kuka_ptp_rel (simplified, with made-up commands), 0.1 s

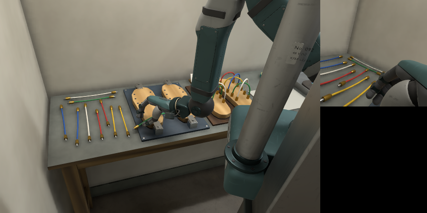R joints -73 47 135 -62 32, 179 480 49, -17 51 -84, 66 69 29, 22, tips 15 28 124, 21 65 125, 4 65 125. Torso joints 683. Base. Camera -436 279 612, 77 18 -61, 27 -96 6

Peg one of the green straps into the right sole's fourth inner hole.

PTP_REL {A1 0.00, A2 1.23, A3 -0.89, A4 -0.33, A5 -0.01}
GRIP(22.4)
